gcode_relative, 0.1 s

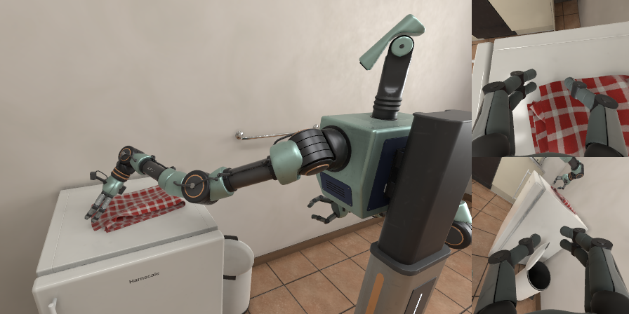R 276 -33 845, 32 94 -12, 70 -15 70, 30, tips 0 -24 145, 12 23 147, -12 23 146. L 497 779 904, -9 63 -77, 98 -7 -17, 44, tips 0 31 145, 12 -29 146, -12 -30 147. Camera -395 687 1419, 83 -43 -35, -44 -90 4

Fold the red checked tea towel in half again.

T1 G91 G1 X0.0 Y0.0 Z0.0 A0.0 B0.0 C0.0 S30.4
T2 G91 G1 X2.8 Y-0.4 Z-6.0 A0.0 B0.0 C0.0 S44.3
